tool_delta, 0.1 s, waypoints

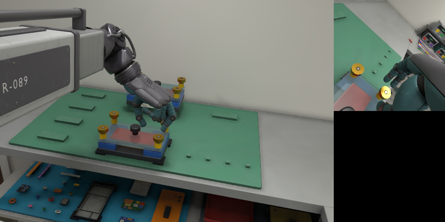R -10 423 720, 1 100 0, 99 -1 -15, 37, tips 15 21 121, 25 73 122, 5 74 123, -8 29 69, -17 31 61. Base. Camera 536, 3 47 88, 100 -5 0

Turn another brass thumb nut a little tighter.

R540433500500500468507t500497500i499504501m500504500r499503508l499502509 B500500500
